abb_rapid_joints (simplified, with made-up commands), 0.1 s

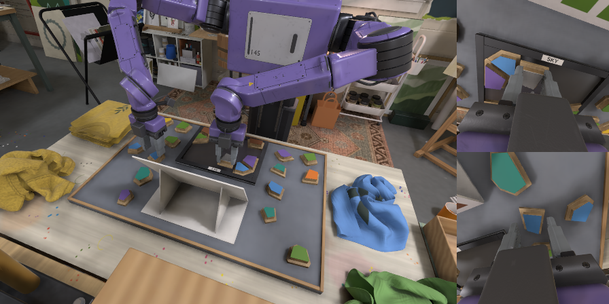R joints 116 45 41 102 -57 -69 69, 504 -257 63, 0 0 -100, -10 -99 0, 47. L joints 100 10 66 91 -57 -80 109, 454 -28 68, 0 0 -100, 15 -99 0, 33. Torso joints 787. Base. Camera 930 149 552, -70 -25 -67, -37 93 4
T_ROB_R: MoveAbsJ [116.4,45.4,41.3,101.6,-56.8,-69.0,69.1], v10, fine, tool0;
T_ROB_R: g_MoveTo 47.1;
T_ROB_L: MoveAbsJ [99.6,10.0,66.0,91.4,-57.3,-80.2,109.1], v10, fine, tool0;
T_ROB_L: g_MoveTo 33.3;
Set_torso [786.8];
Set_base [0.0,0.0,0.0];

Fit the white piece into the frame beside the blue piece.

T_ROB_R: MoveAbsJ [116.3,45.3,41.3,101.4,-57.0,-68.9,69.2], v10, fine, tool0;
T_ROB_L: MoveAbsJ [99.6,9.9,66.0,91.3,-57.2,-80.4,109.0], v10, fine, tool0;
T_ROB_L: g_MoveTo 30.3;
Set_base [-0.1,0.0,0.0];
